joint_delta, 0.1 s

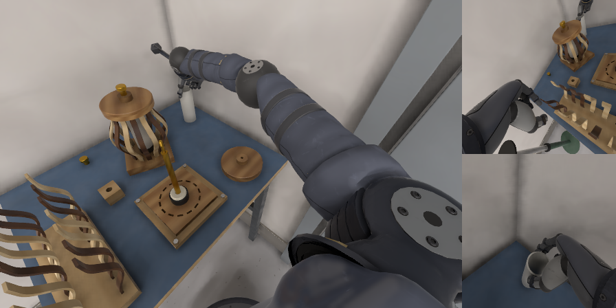R joints 92 22 -112 31 -106 52 -90, 816 -362 140, 33 18 -93, 48 -88 0, 48, tips 15 13 124, 24 75 125, 7 77 125, -10 40 61, -21 40 55. L joints 90 59 -60 119 80 -87 39, 490 211 310, 0 0 -100, -95 32 0, 11, tips 15 -29 124, 15 -65 125, 6 -44 74, -10 -40 66, -22 -39 60. Torso joints 659. Base. Camera 113 -49 570, 53 -42 -73, -62 -79 0

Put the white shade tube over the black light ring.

R509508498516497506506486t501507499i500495499m500496499r500501498l500500498 L500501500501500500500501t500500500i500499499m500500500l500500500
